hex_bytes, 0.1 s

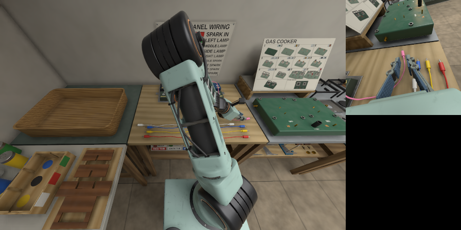R 400 517 431, 80 57 18, 21 1 -98, 21. Base. Camera 565, 0 76 65, 100 0 0

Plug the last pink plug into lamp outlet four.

8447FB891800800800D94800800800
